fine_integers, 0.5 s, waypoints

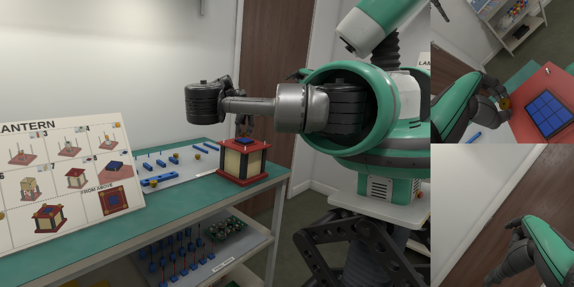R 564 -382 329, 65 0 -76, 76 -1 65, 72, tips 16 -12 123, 15 106 123, 6 44 74, -10 40 66, -21 39 59. L 501 20 157, 0 -1 -100, 11 99 -1, 19, tips 16 -29 124, 24 -63 125, 6 -62 125, -10 -43 56, -22 -41 51. Base. Camera -177 728 416, 74 -61 -30, -63 -78 4
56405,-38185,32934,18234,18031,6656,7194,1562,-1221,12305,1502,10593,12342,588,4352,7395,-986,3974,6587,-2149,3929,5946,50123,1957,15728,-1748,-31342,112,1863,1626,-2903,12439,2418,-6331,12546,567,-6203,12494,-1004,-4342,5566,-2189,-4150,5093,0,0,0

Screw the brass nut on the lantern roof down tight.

56379,-38210,32949,18233,18029,6660,7170,1560,-1236,12315,1499,10596,12340,587,4351,7386,-991,3978,6584,-2127,3937,5942,50109,1901,15742,-1832,-31328,110,3594,1523,-1976,12362,2426,-7227,12544,569,-7222,12502,-1004,-3942,5965,-2089,-3850,5393,-7,2,1
